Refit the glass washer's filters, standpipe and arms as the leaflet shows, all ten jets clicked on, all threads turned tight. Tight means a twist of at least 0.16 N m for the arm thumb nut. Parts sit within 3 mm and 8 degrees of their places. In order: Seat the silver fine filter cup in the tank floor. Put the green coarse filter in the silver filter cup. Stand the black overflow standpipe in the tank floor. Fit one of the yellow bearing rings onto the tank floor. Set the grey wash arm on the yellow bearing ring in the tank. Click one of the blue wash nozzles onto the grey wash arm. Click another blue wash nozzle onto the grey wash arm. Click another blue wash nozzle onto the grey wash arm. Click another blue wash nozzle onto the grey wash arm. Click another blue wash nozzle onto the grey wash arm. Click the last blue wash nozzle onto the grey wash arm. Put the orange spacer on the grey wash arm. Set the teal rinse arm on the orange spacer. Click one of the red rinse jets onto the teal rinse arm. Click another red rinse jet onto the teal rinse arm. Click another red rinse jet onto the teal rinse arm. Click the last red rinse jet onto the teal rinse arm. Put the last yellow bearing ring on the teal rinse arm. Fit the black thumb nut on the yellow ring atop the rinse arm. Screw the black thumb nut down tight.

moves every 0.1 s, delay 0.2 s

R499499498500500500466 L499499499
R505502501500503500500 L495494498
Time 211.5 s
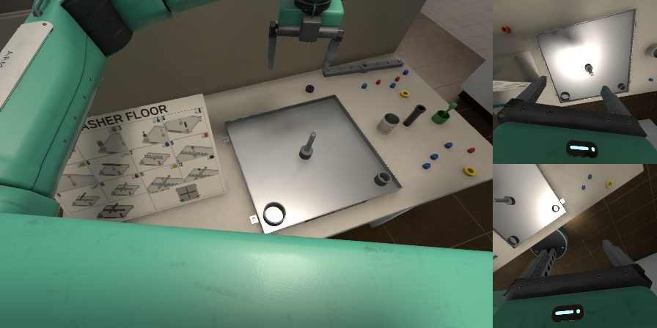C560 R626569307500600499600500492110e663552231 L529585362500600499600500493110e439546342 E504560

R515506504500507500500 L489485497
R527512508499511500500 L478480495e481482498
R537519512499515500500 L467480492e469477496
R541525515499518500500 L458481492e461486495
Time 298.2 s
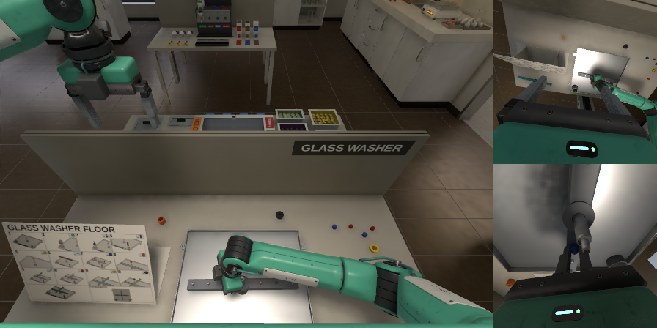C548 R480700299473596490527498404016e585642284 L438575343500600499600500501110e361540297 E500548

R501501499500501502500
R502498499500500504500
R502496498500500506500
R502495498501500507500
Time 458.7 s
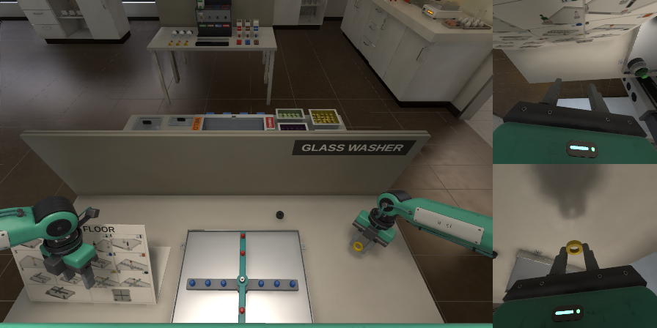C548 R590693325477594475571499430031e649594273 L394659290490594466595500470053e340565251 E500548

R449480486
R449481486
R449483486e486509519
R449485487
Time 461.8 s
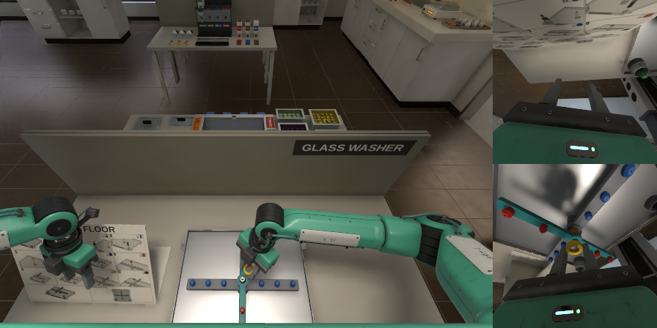C548 R501679302476594475571499430031e606620301 L394659290490594466595499470053e340565251 E500548

R491504488
R491505489
R495510493
R500514497
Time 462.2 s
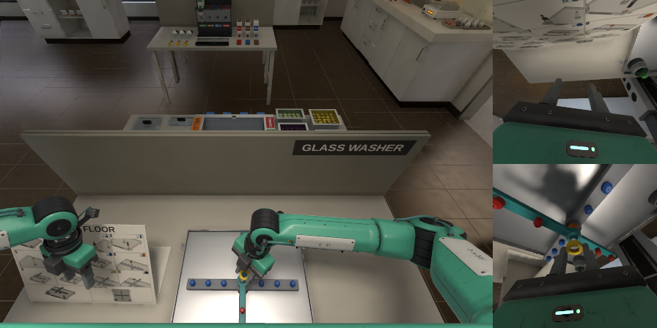C548 R497681298476594475571499430031e603623300 L394659290490594466595499470053e341565251 E500548

R502515499
R501514499
R501509499
hold
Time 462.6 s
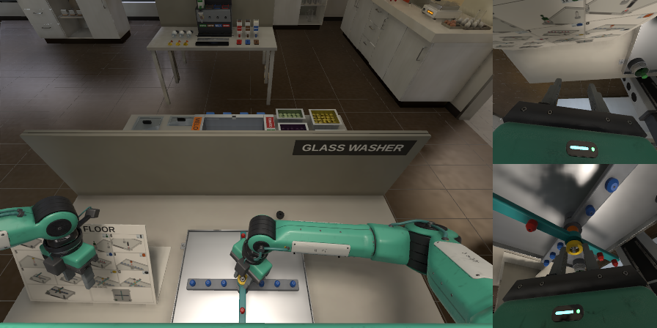C548 R497686298476594475571500430031e602624299 L394659290490594466595499470053e340565251 E500548

hold
hold
R501499498500500500518
hold
R501499499
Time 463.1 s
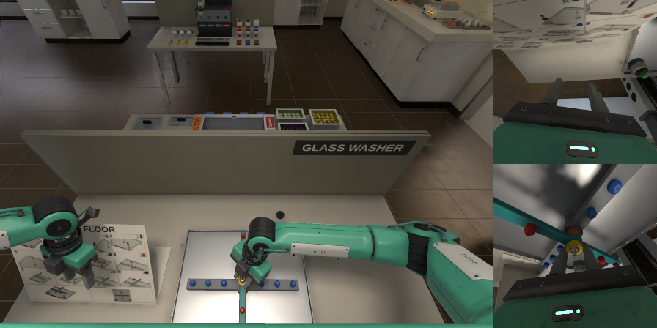C548 R497688298476594475571500430031e602625298 L394659290490594466595499470053e341565251 E500548

hold
hold
hold
R501493499
R502486500500499500507
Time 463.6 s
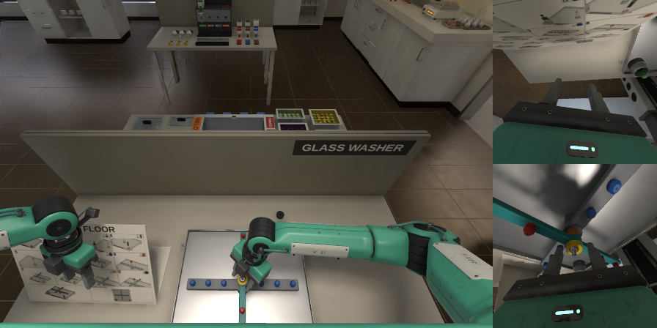C548 R497688298476594475571499430049e602625298 L394659290490594466595499470053e340565251 E500548

R508482507501496499500
R515482516503493498500
R522484526504490497500
R526489533504489497500
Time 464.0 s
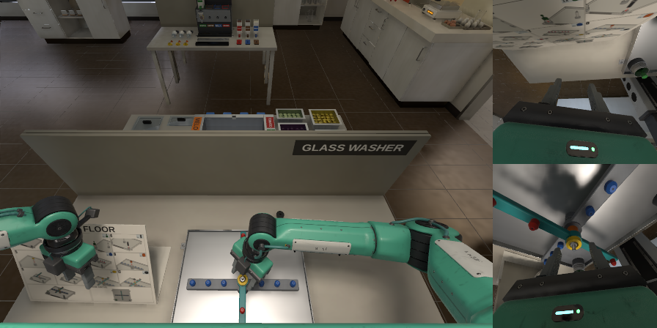C548 R499682300478594475574500433056e604621302 L394659290490594466595499470053e341565251 E500548

R527497538504488497500
R526506540504487497500
R524513540505487497500
R523517541505487497500
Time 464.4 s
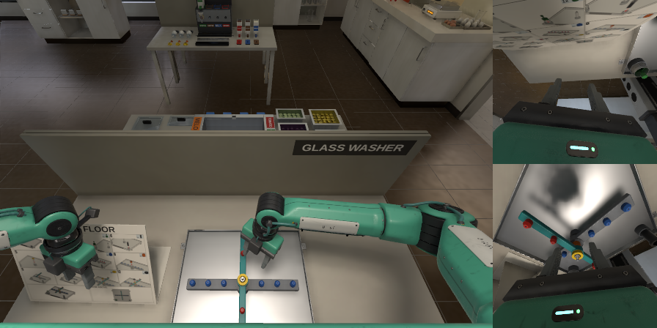C548 R508679313485596478583500444056e607614306 L394659290490594466595499470053e340565251 E500548

R522519541506487497500
R522520541506487498500
R522519542506487498500
R522517542506488498500
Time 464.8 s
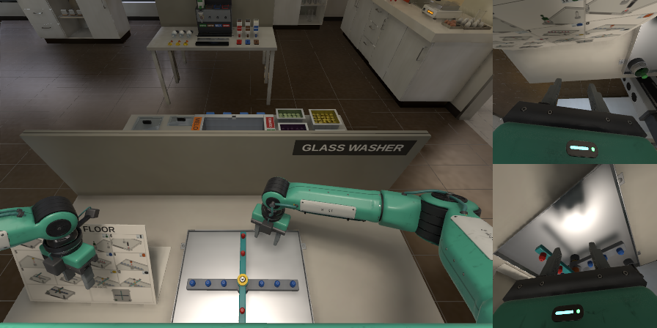C548 R518686332493598482593499462056e606609309 L394659290490594466595499470053e340565251 E500548

R522516542506488499500
R522514543507487499500
R522514541507487499500
R520515537506489499500
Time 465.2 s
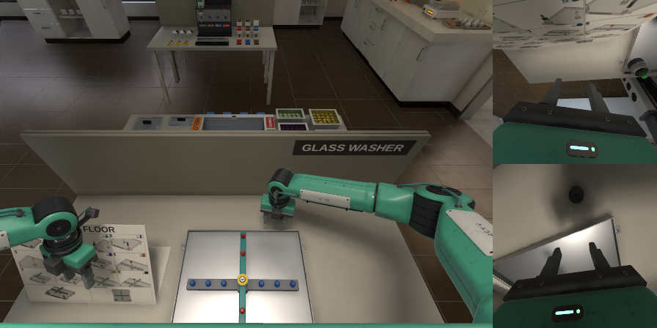C548 R527695351498599490598500481056e604607312 L394659290490594466595499470053e340565251 E500548

R514516526504491500500
R508514514503494500500
R504508505502497500500
hold
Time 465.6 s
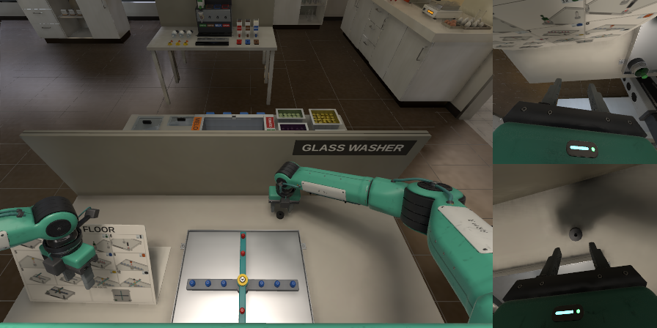C548 R535702367500600497600500498056e600607314 L394659290490594466595499470053e340565251 E500548

hold
R501499498
hold
hold
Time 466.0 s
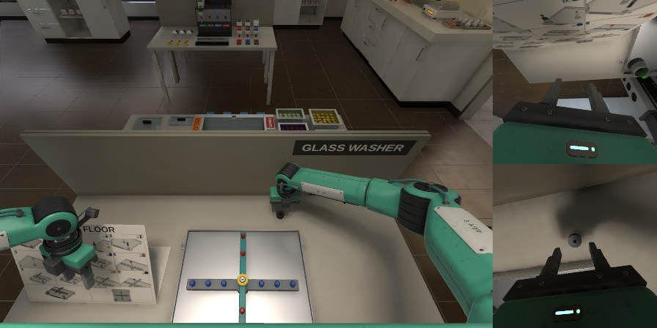C548 R536704369500600499600500501056e599608314 L394659290490594466595499470053e340565251 E500548

hold
hold
R501507500
R501516501
R500521500
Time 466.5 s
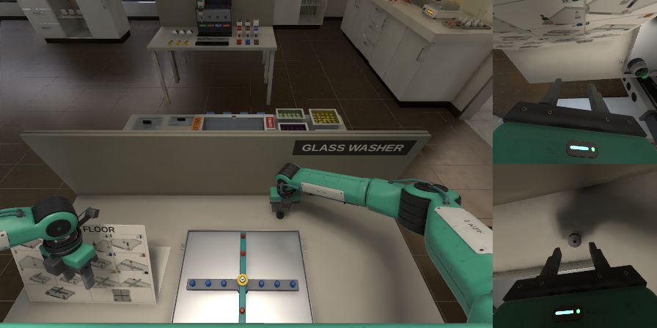C548 R536705369500600499600500501056e599608314 L394659290490594466595499470053e340565251 E500548

R501522500
R501520500
R501515499501500500500
R501507499
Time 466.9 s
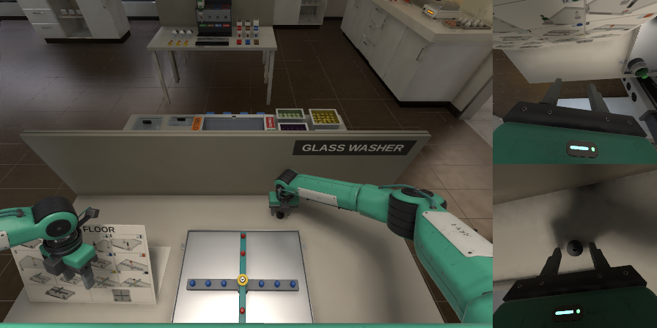C548 R536714369500600499600500501056e595612313 L394659290490594466595499470053e340565251 E500548

hold
hold
R500500499500500500460
R500499499500500500460
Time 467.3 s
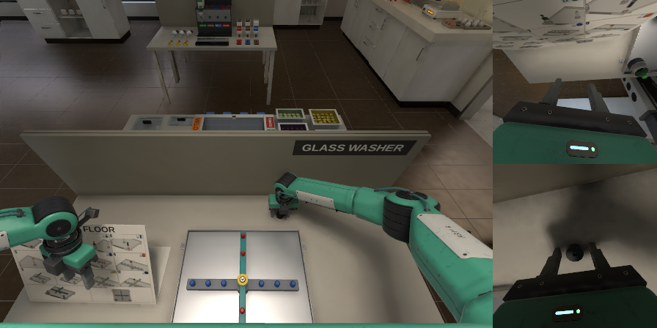C548 R536717369500600499600500501056e592614313 L394659290490594466595499470053e340565251 E500548

R501499499500500500460
R502499499500500500490
R502499499500500500490
R501499499500500500490
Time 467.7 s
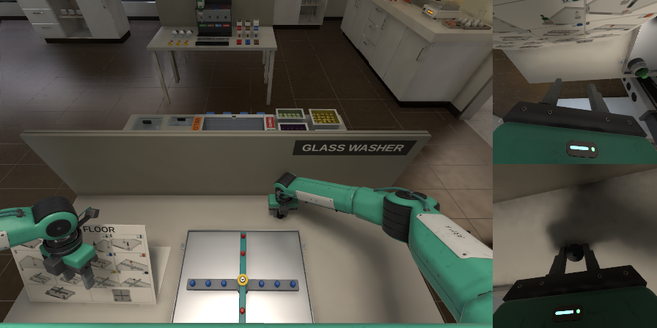C548 R536717369500600499600500501033e592614313 L394659290490594466595499470053e340565251 E500548

hold
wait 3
R501494499
R500487498
R498478494
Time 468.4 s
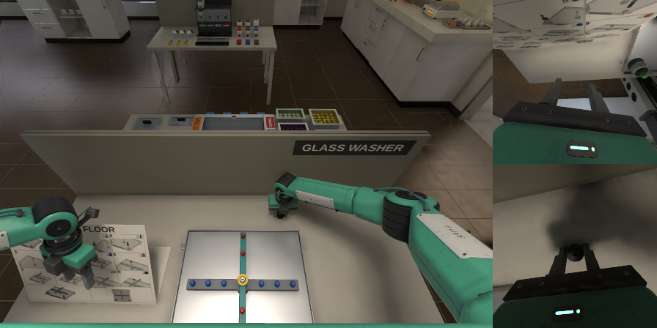C548 R536717369501600499600499501033e592614313 L394659290490594466595499470053e340565251 E500548

R495472488
R489468478
R483468468
R480469464
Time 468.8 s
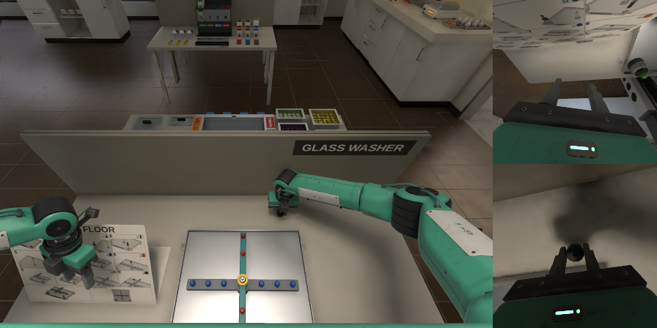C548 R535709367501600500600499501033e597610313 L394659290490594466595499470053e340565251 E500548

R480471462
R479473461
R479474461
R478475461
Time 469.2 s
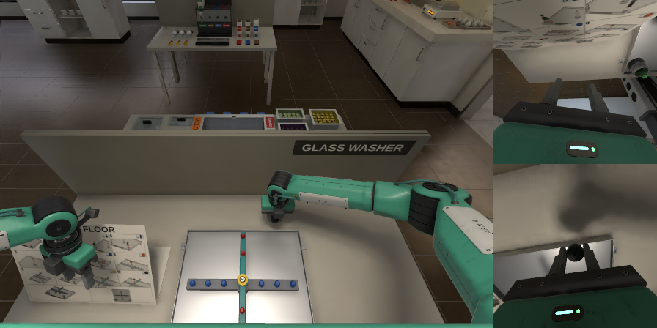C548 R526695352501600500600499501033e604606313 L394659290490594466595499470053e340565251 E500548

R478476461
R477477460
R477479459
R477483457e486510500
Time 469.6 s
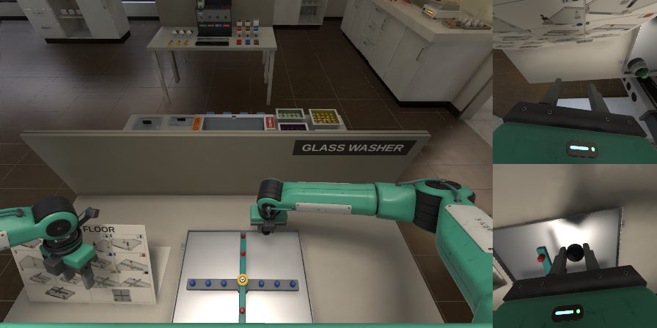C548 R516684335501600500600499501033e604605314 L394659290490594466595499470053e340565251 E500548

R476487456
R477495458
R479502461
R484507471
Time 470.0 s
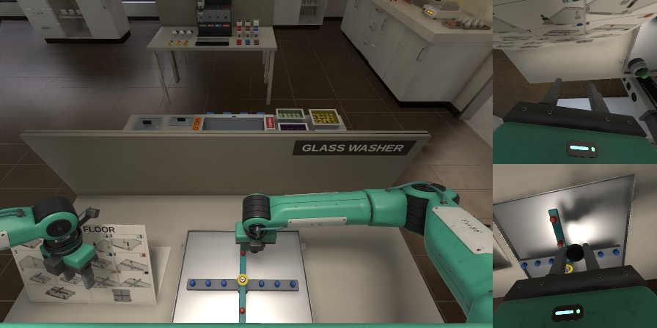C548 R506677317501600500600499501033e598608314 L394660290490594466595499470053e340565251 E500548

R491510481
R497507491
hold
hold
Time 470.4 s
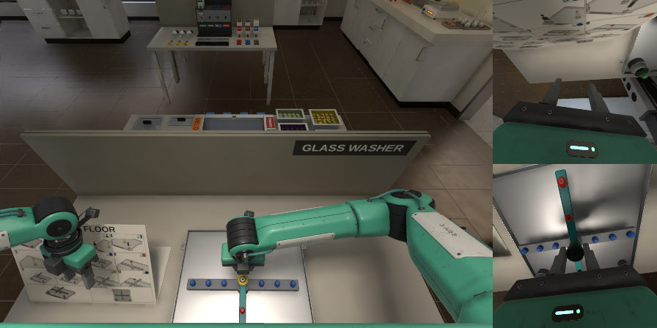C548 R499679304501600499600499501033e591614313 L394660290490594466595499470053e341565251 E500548

hold
hold
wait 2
R501500496503500500500
R501500494506500500500
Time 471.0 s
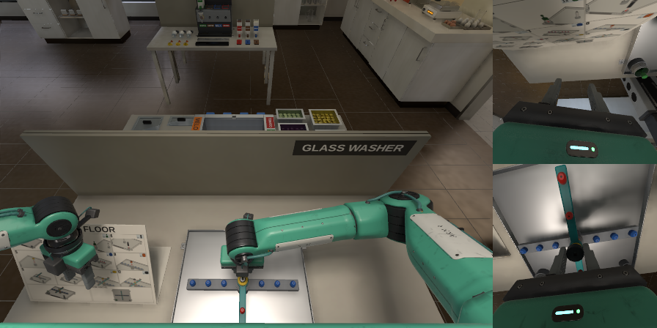C548 R498680304501600499600499501033e590614313 L394660290490594466595499470053e341565251 E500548

R500500491509500499500
R500500490510500499500
R500500491509500499500
R501500494507500500500
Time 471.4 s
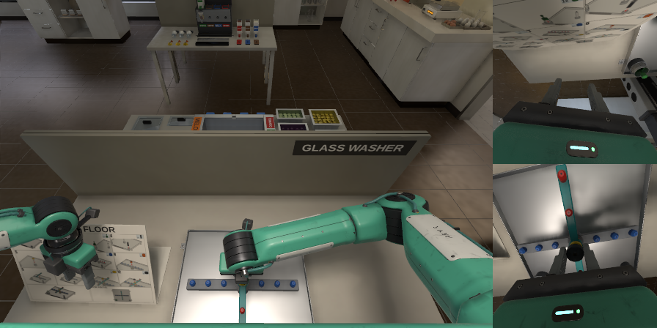C548 R498680301501600509600499501033e589615313 L394660290490594466595499470053e340565251 E500548

R501504497
R502508499
R502510499
R501509499
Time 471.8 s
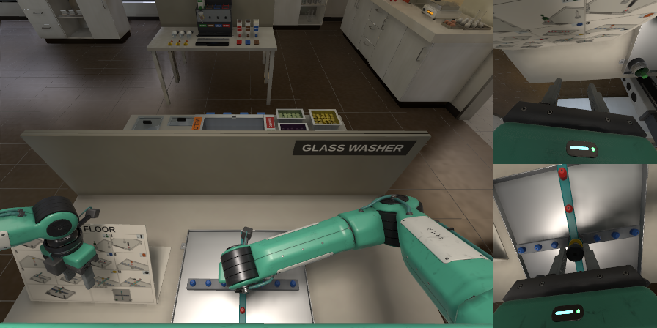C548 R498682299501598518600498501033e587617312 L394660290490594466595499470053e341565251 E500548

R500506498
hold
R500507498499500500500
hold
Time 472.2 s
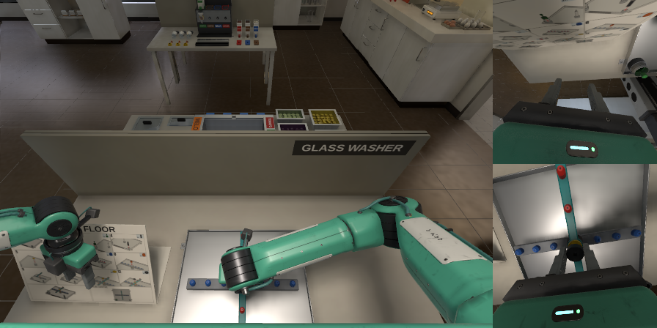C548 R498683300502598519600498501033e586618312 L394660290490594466595500470053e340565252 E500548

R500506498
R500504498
R500502498
R500499499
R501496499
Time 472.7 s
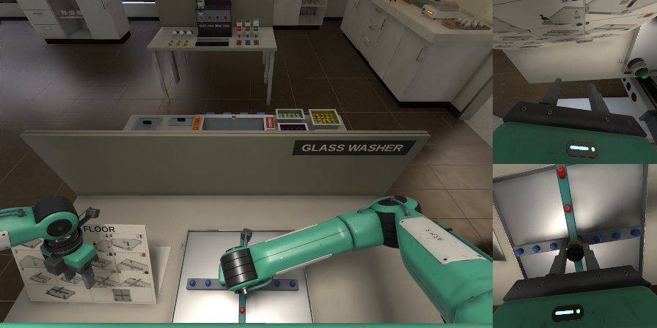C548 R498683300502598518600498500033e586618312 L394660290490594466595499470053e340565252 E500548

R501493499
R501492498
R501493499
R501494501
